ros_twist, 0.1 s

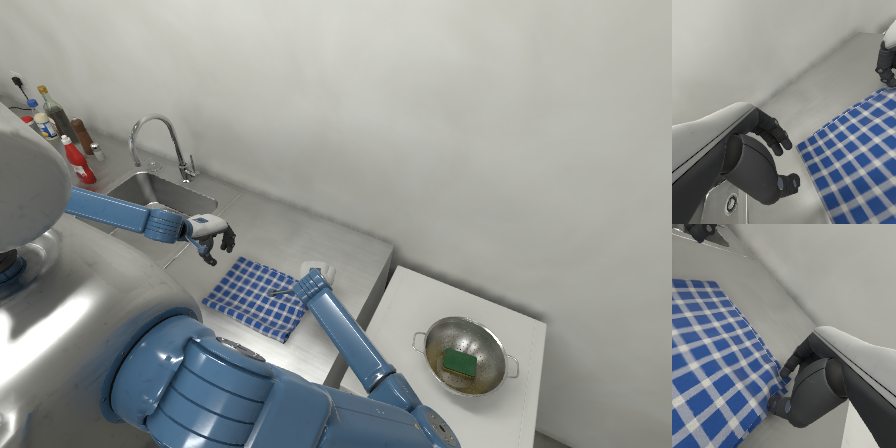R 592 -80 82, 4 2 -100, 91 41 5, 20, tips 21 38 176, 22 97 178, 9 62 104, -14 58 93, -30 55 84. L 540 232 174, 2 0 -100, -100 0 -2, 45, tips 22 -34 176, 34 -99 178, 9 -100 178, -14 -57 94, -30 -55 85. Camera -10 -437 1149, 63 29 -72, 45 -89 3

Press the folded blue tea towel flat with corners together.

right_twist: {linear: {x: 0.000, y: 0.000, z: 0.000}, angular: {x: 0.00, y: 0.00, z: 0.00}}
right_gripper: {position: 0.028}
right_thumb: {thumb_x: 0.000, thumb_y: 0.000, thumb_z: 0.000}
right_index: {index_x: 0.000, index_y: 0.000, index_z: 0.000}
right_middle: {middle_x: 0.000, middle_y: 0.000, middle_z: 0.000}
right_ring: {ring_x: 0.000, ring_y: 0.000, ring_z: 0.000}
right_little: {little_x: 0.000, little_y: 0.000, little_z: 0.000}
left_twist: {linear: {x: 0.000, y: 0.000, z: 0.000}, angular: {x: 0.00, y: 0.00, z: 0.00}}
left_gripper: {position: 0.044}
left_thumb: {thumb_x: 0.000, thumb_y: 0.000, thumb_z: 0.000}
left_index: {index_x: 0.000, index_y: 0.000, index_z: 0.000}
left_middle: {middle_x: 0.000, middle_y: 0.000, middle_z: 0.000}
left_ring: {ring_x: 0.000, ring_y: 0.000, ring_z: 0.000}
left_little: {little_x: 0.000, little_y: 0.000, little_z: 0.000}
